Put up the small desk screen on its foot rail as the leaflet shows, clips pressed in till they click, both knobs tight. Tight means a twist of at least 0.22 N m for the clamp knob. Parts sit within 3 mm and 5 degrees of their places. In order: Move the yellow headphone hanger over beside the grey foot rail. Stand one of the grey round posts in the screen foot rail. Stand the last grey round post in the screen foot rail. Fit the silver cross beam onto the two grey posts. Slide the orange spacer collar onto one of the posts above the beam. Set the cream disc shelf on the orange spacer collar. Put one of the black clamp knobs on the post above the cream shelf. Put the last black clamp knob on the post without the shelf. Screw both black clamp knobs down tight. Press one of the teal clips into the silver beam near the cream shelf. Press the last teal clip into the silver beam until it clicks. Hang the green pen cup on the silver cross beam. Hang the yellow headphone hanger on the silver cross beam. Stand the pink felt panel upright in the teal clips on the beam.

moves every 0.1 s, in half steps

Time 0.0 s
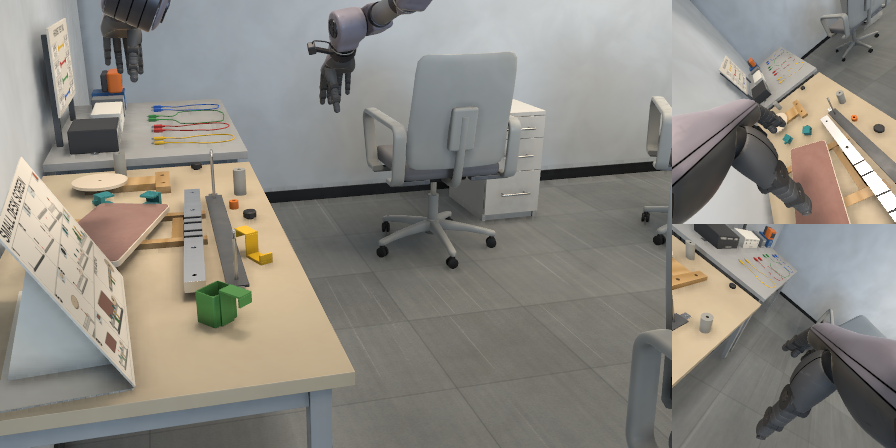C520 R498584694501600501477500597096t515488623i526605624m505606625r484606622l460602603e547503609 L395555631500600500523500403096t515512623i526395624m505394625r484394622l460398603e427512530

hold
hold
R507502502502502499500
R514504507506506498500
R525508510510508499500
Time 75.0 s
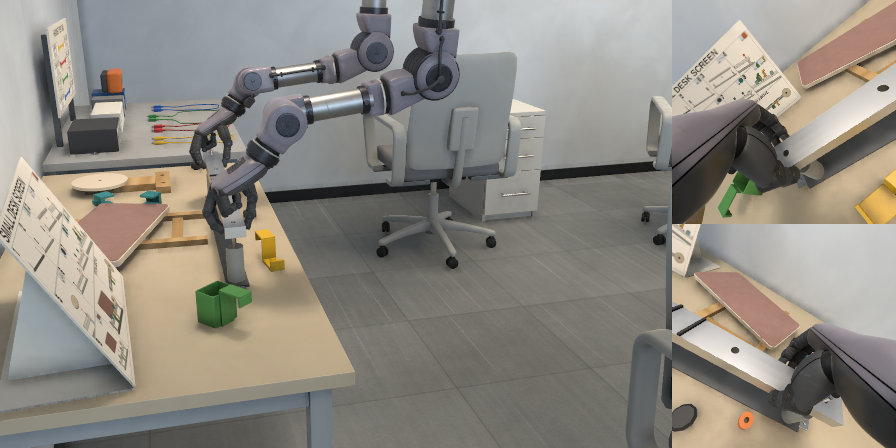C520 R424620686504599485403500477035t515522624i523571625m505571625r488542557l472540552e524554706 L451619571500600500597500523035t515479624i523429625m505429625r488458556l472460551e547553606

hold
hold
R498500501 L500502500
R498504501 L500504500
R500510500 L500510500
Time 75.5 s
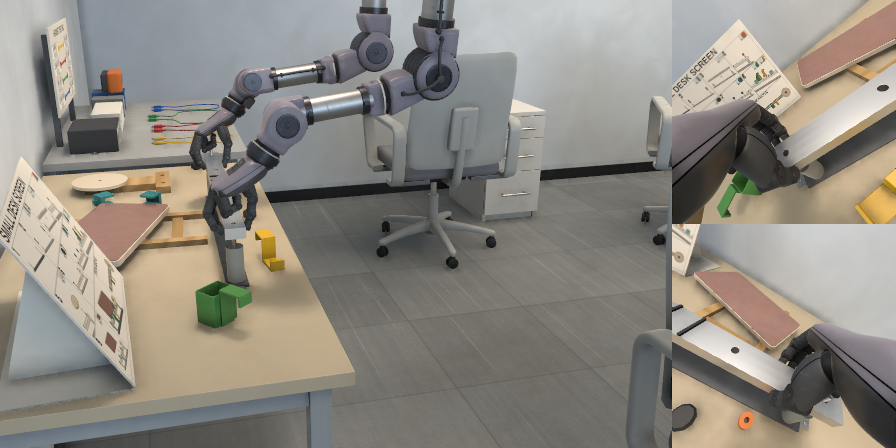C520 R424620686504599485403500477035t515522624i523571625m505571625r488542557l472540552e523554706 L451620571500600500597500523035t515479624i523429625m505429625r488458556l472460551e547553606

R500514500 L500514500
R500516500 L500516500
R500516500 L500518500
R501518502 L500520500
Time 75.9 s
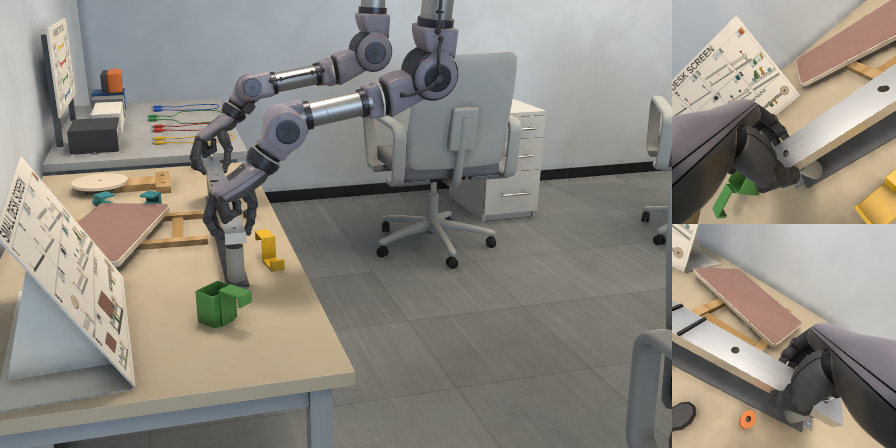C520 R424624686504599485403500477035t515522624i523571625m505571625r488542557l472540552e522554706 L451623571500600500597500523035t515479624i523430625m505430625r488458556l472460551e547553605

R500516500 L500520500
R500510500 L500512500
R500506500 L502506499
hold
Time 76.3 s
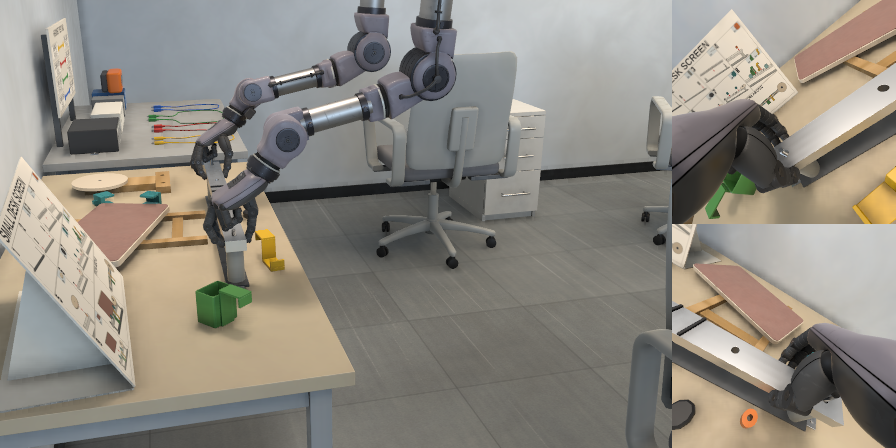C520 R424626686503599485403500477035t515522624i523571625m505571625r488542557l472540552e522554706 L451626571500600500597500523035t515479624i523430625m505430625r488458556l472460551e546553605

hold
Rt501517496i499492499m500492498r500501499l500501499 Lt501483497i500508499m500508498r500499500
Rt500506499i500497499m500497499r500500499l500500499 Lt500494499i500503499m500503499
Rt500499500i500501500m500501500r500499500l500499500 Lt500501500i500499500m500499500r500501500
Rr500499501l500499501 Lr500501500
Ri500501500m500501500 Lt500501500
Rt500499500i500501500m500501500 Li500499500m500499500
Rt500497500i500503500m500503500 L500500500t500503500i500497500m500497500
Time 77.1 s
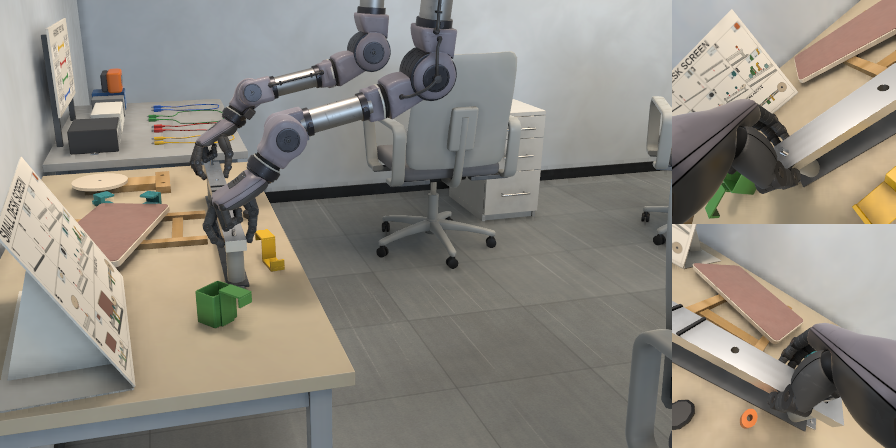C520 R423627686503599485403500477039t515519624i523573625m505573625r488542557l472539552e522554706 L451626571500600500597500523039t515481624i523428625m505427625r488458556l472460551e546553605

Rt500493500i501506500m500506500r500499503l500500502 Lt500506500i501493500m500492500r500501503l500501502
Rt500494500i501506500m500506500r500499505l500499505 Li501493500m500492500r500501505l500501504
Rt500497500r500499506 Lt500503500m500495500r500501507l501502505
Rm500502500r500499506l500499504 Lr500501506l500501505
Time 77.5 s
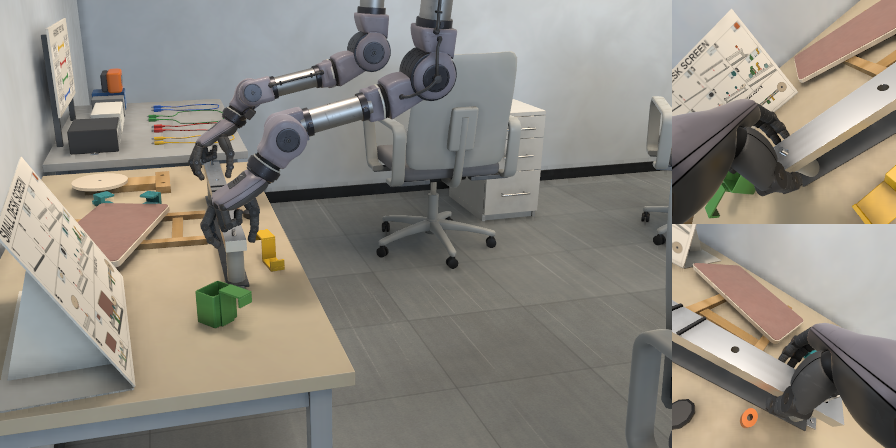C520 R424627686503599485403500477051t515513624i523579625m505580625r489541561l473538556e522554706 L451626571500600500597500523052t515487624i523420625m505419626r489460561l473462555e546553605

R500494500t500505500i500496500m500496500r500499505l500499504 L500498500r500500505l500501504
R500486500t501506500i500498500m500498500r500500502l500500502 L500494500r500500503
R500472500t500501500i500499500m500499500r500500501l500500501 L500488500
R500452500t500502500i500498500m500498500 L500480500l500500501
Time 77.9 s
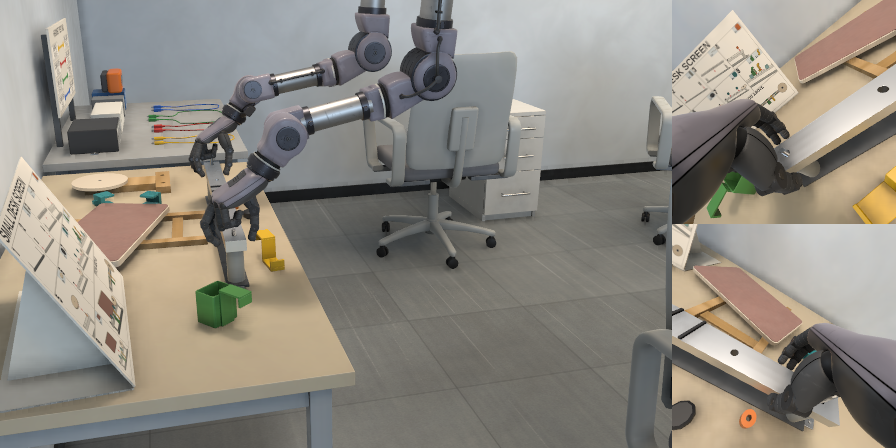C520 R424624686503599485403500477045t515518624i523577625m505578625r489540566l473538559e523554706 L451625571500600500597500523053t515487624i524420625m505419626r489460566l473463559e546553605

R499436504500504500500t500506499i500497500m500496499r500500499 L500472500
R501430510499512498500t500501500i500500501m500499500r500501500 L500464500
R501436520499524498500i500499500m500500501r500500501 L501456498
R502450531500534500500m500501501r500500501 L507450494
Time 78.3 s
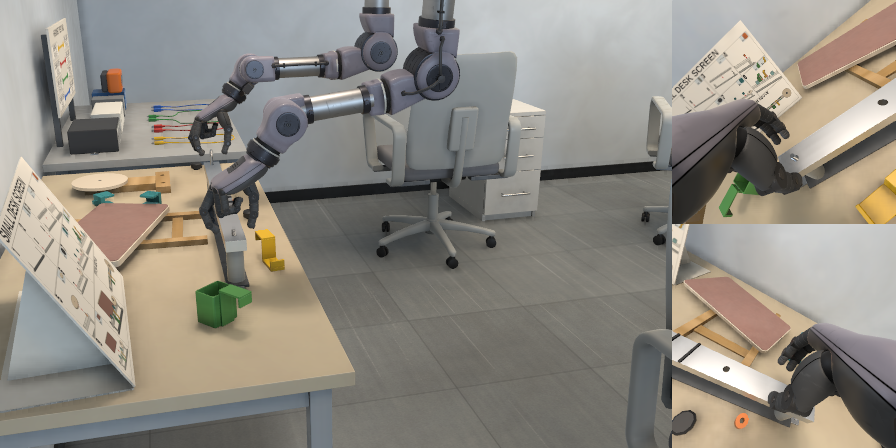C520 R424610689503599485401500486042t515519624i523576626m505576625r489540566l473538559e527554707 L451617571500600500597500523053t515487624i524420625m505419626r489460566l473463560e548553606

R502468539500544500500i500499500 L514448490
R504484548502554499500 L519444485
R504494553502560499500 L524444479
R504502553502562499500 L529450476
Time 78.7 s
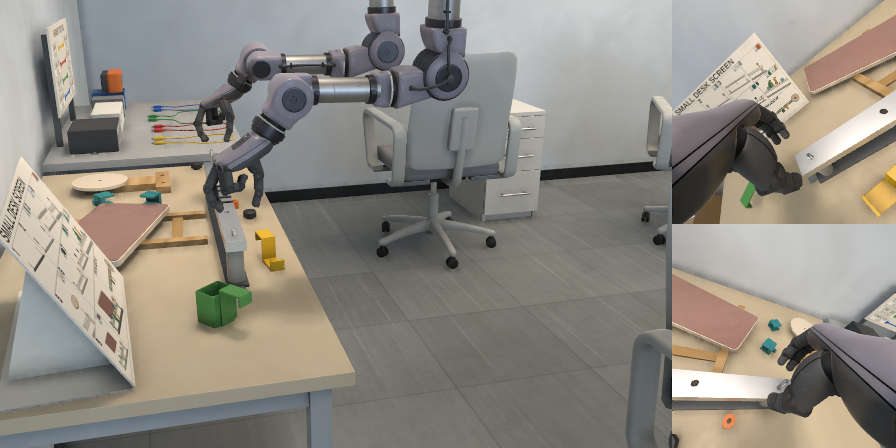C520 R424605698497599485403501523043t515518624i523575626m505576626r489540566l473538559e531554707 L455606568500600500597500523053t515487624i524420625m505419626r489460566l473463560e553554604

R502502555502564499500 L536454472
R502502555502564499500 L542458464
R502502553502564499500 L544462462
R502502553502564499500 L546466463499500498500
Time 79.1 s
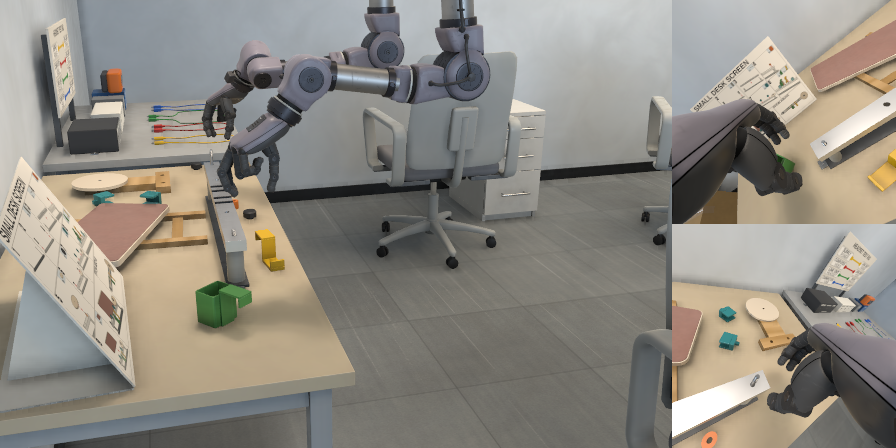C520 R425605709492599487420501560043t515518624i523575626m505576626r489540566l473538559e530554707 L462598562500600500597500523053t515487624i524420625m505419626r489460566l473463560e562553596

R502500553504562499500 L541472467
R502500553504560499500 L534476472
R502502547502556499500 L529480476
R500502541502546499500 L524484481
